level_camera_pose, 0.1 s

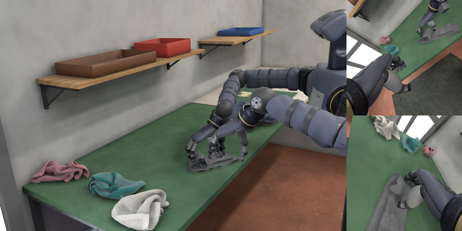R 85 609 1242, -5 100 -2, -95 -5 -32, 61, tips 14 9 124, 21 85 125, 4 85 125, -13 86 122, -28 88 109. L 158 454 932, 0 100 0, 77 0 -64, 52, tips 15 -13 124, 21 -80 125, 4 -80 125, -13 -81 122, -27 -83 109. Base. Camera 647, -2 32 95, 100 5 0
R521652560495600498405495468061t500500500i500500500m500500500r500500500l500500500 L539613483500600500577500436052t500500500i500500500m500500500r500500500l500500500 B500500500

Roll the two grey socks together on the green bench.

R522652561497600499405496468070t501495500i500505500m500505500r500505500l500502500 L539614483500600500577500436052m500501500
